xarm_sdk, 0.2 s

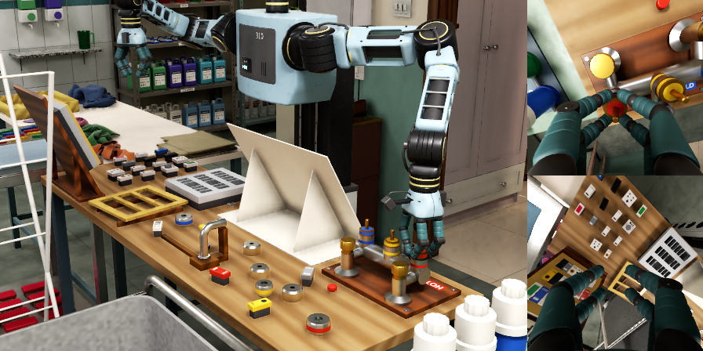R 320 -399 356, 0 0 -100, -71 71 0, 27, tips 19 -22 131, 19 22 131, -19 22 131, -19 -22 131. L 96 644 109, 0 0 -100, -21 -98 0, 4, tips 19 10 130, 19 -10 130, -19 -10 130, -19 11 130. Base. Camera 1011 1592 684, -47 -83 -31, -87 50 -1
right.set_servo_cartesian([319.7, -399.0, 355.6, 179.8, -0.1, -134.9])
right.set_gripper_position(207)
right.move_thumb(18.6, -21.7, 131.2)
right.move_index(18.6, 21.7, 131.3)
right.move_middle(-18.6, 21.7, 131.3)
right.move_ring(-18.6, -21.8, 131.3)
left.set_servo_cartesian([95.8, 644.1, 108.7, -179.9, 0.0, -12.3])
left.set_gripper_position(31)
left.move_thumb(19.4, 9.8, 129.8)
left.move_index(18.6, -10.4, 129.9)
left.move_middle(-18.6, -9.9, 129.9)
left.move_ring(-18.6, 11.0, 130.1)
base.move(0.0, 0.0, 0.0)

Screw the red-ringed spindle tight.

right.set_servo_cartesian([320.3, -399.2, 355.3, 179.7, -0.1, -134.9])
right.move_thumb(18.6, -21.9, 131.3)
right.move_index(18.6, 21.7, 131.4)
right.move_middle(-18.6, 21.7, 131.4)
right.move_ring(-18.6, -21.7, 131.4)
left.set_servo_cartesian([95.2, 643.8, 109.3, -179.9, 0.0, -31.0])
left.set_gripper_position(0)
left.move_thumb(19.4, 9.3, 129.3)
left.move_index(18.6, -9.0, 128.9)
left.move_middle(-18.6, -8.4, 128.9)
left.move_ring(-18.6, 9.5, 129.1)
base.move(-0.2, -0.1, 0.0)
